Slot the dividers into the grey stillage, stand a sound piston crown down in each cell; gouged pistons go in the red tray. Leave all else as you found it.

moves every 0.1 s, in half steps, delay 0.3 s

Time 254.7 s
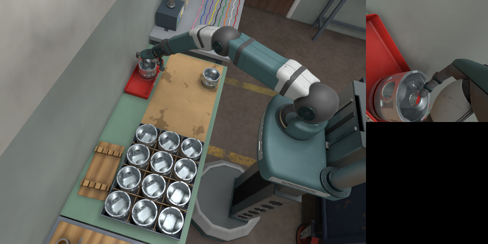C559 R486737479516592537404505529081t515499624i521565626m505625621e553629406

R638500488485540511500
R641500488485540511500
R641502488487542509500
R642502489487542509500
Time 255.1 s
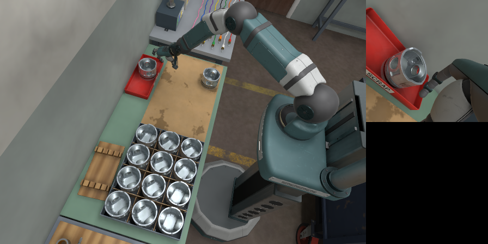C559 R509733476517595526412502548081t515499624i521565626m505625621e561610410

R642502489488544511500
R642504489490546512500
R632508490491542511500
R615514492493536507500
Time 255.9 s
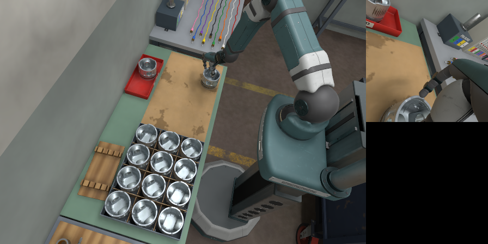C559 R567734470508600502458502591081t515499624i521565626m505625621e587597420

R503500500
hold
hold
hold
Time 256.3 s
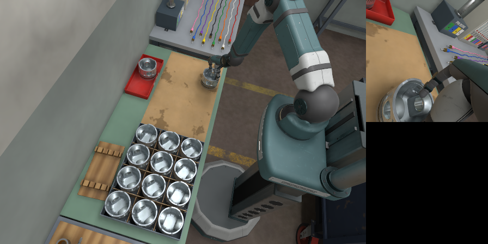C559 R572738469507600501463502593081t515499624i521565626m505625621e589599422

R500522500
R500544500
R499554499
R500548500500500500500
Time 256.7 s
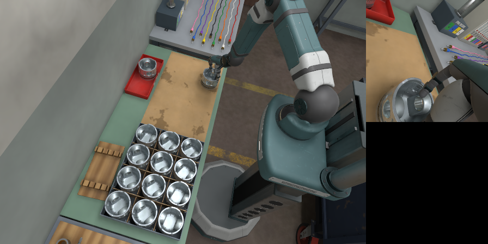C559 R572738469507600501462502593081t515499624i521565626m505625621e589599422

R500528500
hold
hold
hold
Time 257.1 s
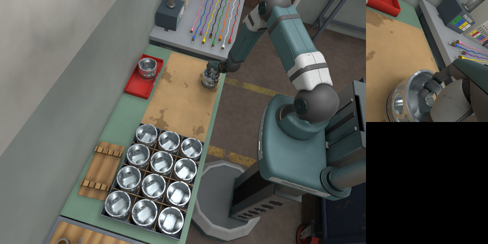C559 R572749469507600500462503593081t515499624i521565626m505625621e589609425

Rt500512500i500505500m500470504
hold
Rt500511500m500482502
Rt500507500i500494499m500495501
Rt500519500i500486497m500492502
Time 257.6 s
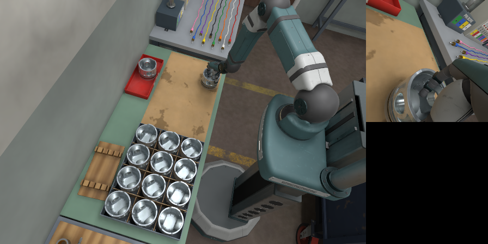C559 R572749469507600500462502593072t515503625i521567626m504613624e589610425

Rt501529498i500481494m500487502
Rt501530498i499485495m501484503
Rt501529497m501481503
Rt500527497m501479503
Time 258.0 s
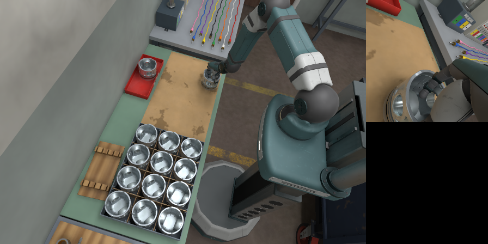C559 R572749469507600500462503593067t516504624i521559624m504613624e589610425

Ri500499500
R498498504
R500486503
R500466503
R500428503
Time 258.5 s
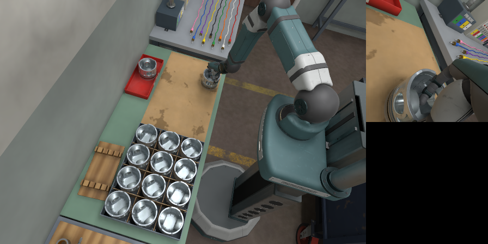C559 R572749468507600500462503593059t516507625i520548620m504615623e589610425

R499390501
R493382498
R483396496500496500500
R459426494500490500500
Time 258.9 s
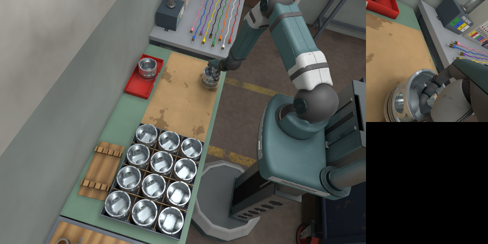C559 R572742469507600500462503593059t516507625i520548620m504615623e589603423

R433456488500484500500t498525497m502477503
R399480481500478500500
R374494477501474501500
R362500474501472501500
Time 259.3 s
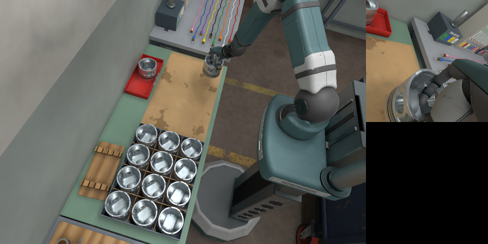C559 R568722468507600500459503591059t516508625i520548620m503615623e589585415

R360498474501472501500
R358496472501474501500
R358498472501474501500
R357498471501476501500
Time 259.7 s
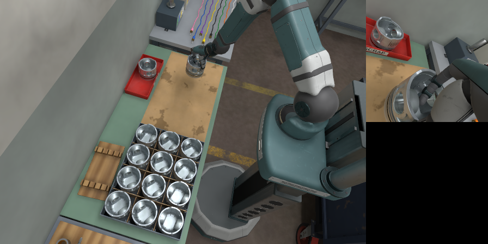C559 R543721464508600501443503582059t516507625i520548620m504615623e576586410

R357496471501478501500
R358496472501478501500
R364498473503480503500
R386510476503484503500
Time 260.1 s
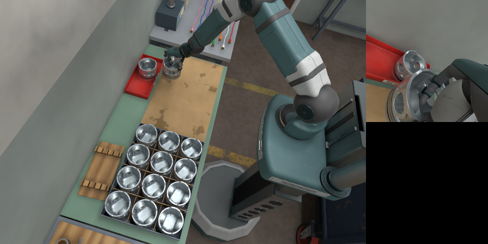C559 R512721458507600502428504569059t516507625i520548620m505615623e562593404

R414526483501488501500
R451548491
R478560496
R494554497503500503500
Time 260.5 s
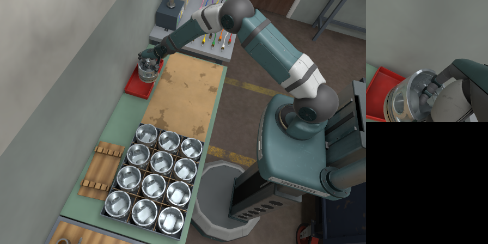C559 R484723453507600504418504558059t516508625i520548620m505615623e551604399

R500534500503500503500
R501514501
hold
hold
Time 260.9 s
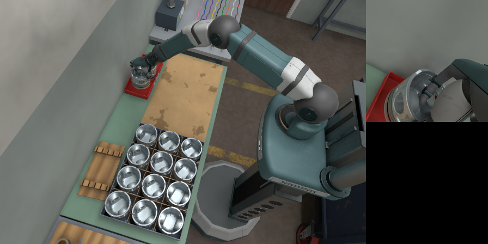C559 R476736451507600503417504555059t516507625i520548620m505615623e547618398

hold
hold
hold
R503492500
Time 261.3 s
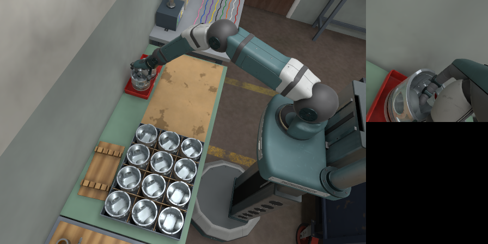C559 R476739451506600504417503555059t516507625i520548620m505615623e546621398

R503492500501500501500
R503492500
hold
hold
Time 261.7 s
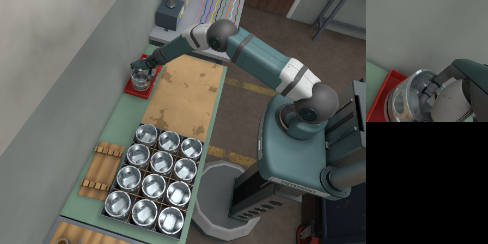C559 R476739451506600504417503555059t516507625i520548620m505615623e546621398

R500496503
R500502503
R500506503
R500512500
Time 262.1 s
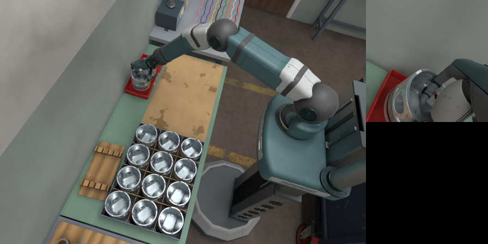C559 R477738451506600504417503555059t516507625i520548620m505615623e547620398

R501524499
R501532499
R501528501
R501520501
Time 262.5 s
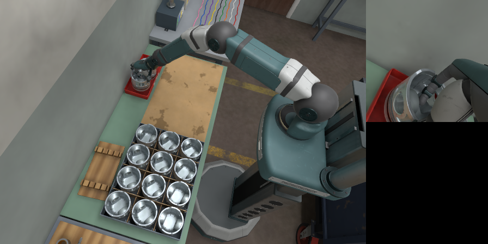C559 R476741452506600504417503555059t516507625i520548620m505615623e546623399

hold
R500496500
hold
hold
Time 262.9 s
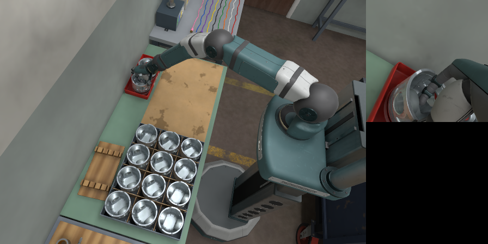C559 R476749452506600504417503555059t516507625i520548620m505615623e546631399

Rt500495500i501507503m500504499
Rt501486499i501513505m500512495
Rt502484499i501513504m500514494
R504506499t501486499i500510503
Rt499499500m500502500
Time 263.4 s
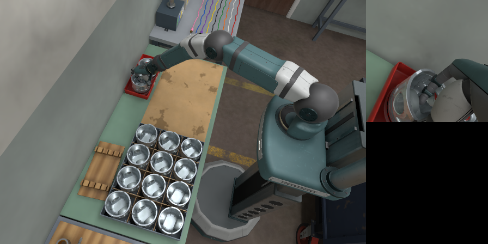C559 R476749452506600504417502555064t516505625i520552622m505617623e546631399

Rt498506501m500497503
hold
Rt499504500m500497502
hold
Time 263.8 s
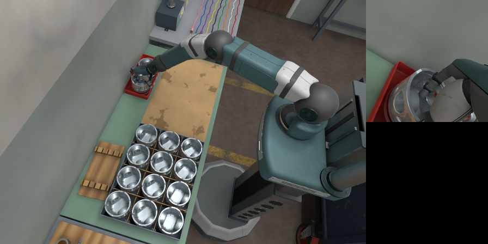C559 R477749452506600505417502555089t516493624i521564626m505629618e546631399

hold
Rt500501500
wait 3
R499500499
hold
hold
R499500501
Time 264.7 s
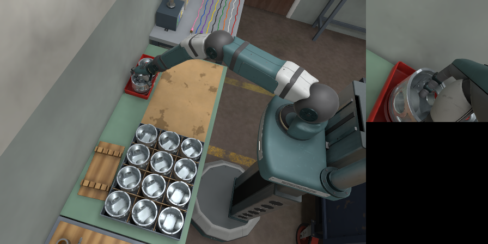C559 R477749452506600505417502555081t515499625i521564626m505625621e546631399

hold
hold
R500472500
R500446500
R501436499
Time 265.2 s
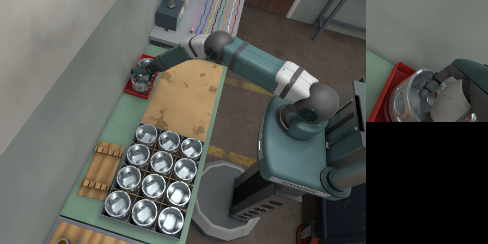C559 R476749452506600505417502555081t515499625i521564626m505625621e546632399

R501440499
R500462500
R500488500499500499500
hold
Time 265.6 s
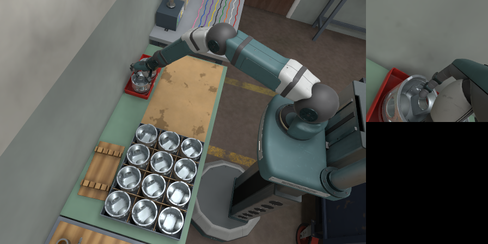C559 R476740452505600505417502555081t515499625i521564626m505625621e546622399

hold
R509496495t500498500i501522501m499474505
R519488485t500488498i500537500m499486504
R537474472t500480493i500551489m500505493
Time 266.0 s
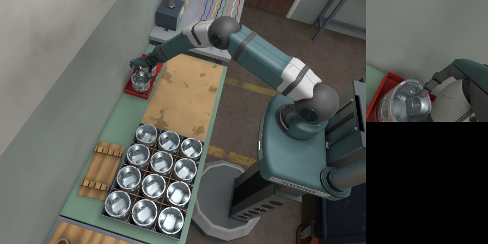C559 R476735452506600504417502555081t515499625i521564626m505625621e547618398

R553462460t500474488i500543481m500520485
R566454448t502476484m500515487
R572452442t499485489i500513490m500508492
R568454446t499493492i500506495m500505495
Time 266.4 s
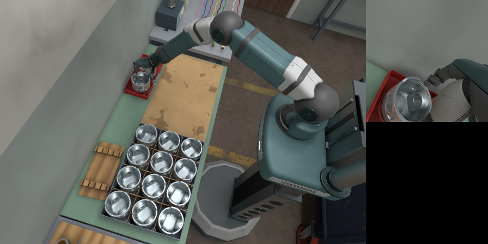C559 R481732448506600504417502555096t515488623i521601625m504612624e548611398

R560460453m500503497
R543472467t500499498
R525482480
R510492491
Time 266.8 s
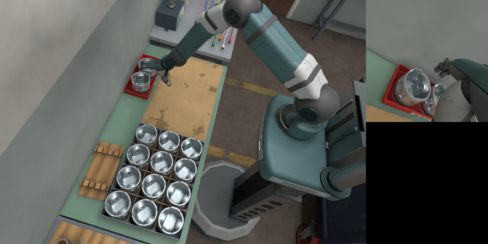C559 R495722437505600505417502556096t515465608i521628608m504629610e553592394

hold
hold
hold
hold
